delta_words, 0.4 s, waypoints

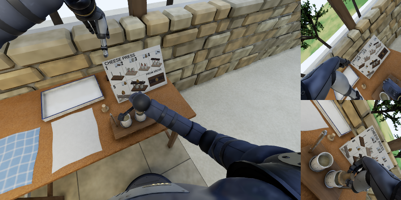R -66 597 389, 21 97 15, -58 0 82, 16, tips 15 32 124, 21 63 125, 4 63 125, -13 57 122, -28 60 109. L -158 241 422, 0 100 0, 19 0 -98, 96, tips 15 12 123, 21 -106 124, 4 -106 125, -13 -107 122, -28 -104 102. Base. Camera 755, 0 81 59, 100 0 0

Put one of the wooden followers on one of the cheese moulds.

R right 1 down 12 near 1 close 15t500512496i499492498m500495498r500500500l500501500 L right 0
